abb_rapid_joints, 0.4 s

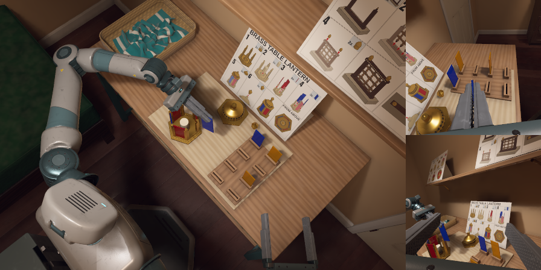R joints 23 33 41 137 -81 88 16, 470 -319 1198, 66 74 -7, 68 -64 -36, 128. L joints 74 59 -66 123 -82 49 -12, 562 114 1060, 25 -77 -59, -95 -31 0, 3. Torso joints 682. Base. Camera 212 -248 2166, 25 27 -93, 75 -67 0
T_ROB_R: MoveAbsJ [22.8,33.2,41.4,136.7,-80.7,87.6,15.9], vmax, fine, tool0;
T_ROB_R: g_MoveTo 128.0;
T_ROB_L: MoveAbsJ [73.6,58.5,-66.1,123.0,-81.9,49.5,-12.1], vmax, fine, tool0;
T_ROB_L: g_MoveTo 2.9;
Set_torso [681.8];
Set_base [0.0,0.0,0.0];

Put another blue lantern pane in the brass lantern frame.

T_ROB_R: MoveAbsJ [22.8,33.3,41.2,136.7,-80.9,87.6,15.9], vmax, fine, tool0;
T_ROB_L: MoveAbsJ [70.1,73.0,-62.6,123.1,-73.9,45.0,-19.4], vmax, fine, tool0;
T_ROB_L: g_MoveTo 0.0;
Set_base [0.0,0.2,0.0];
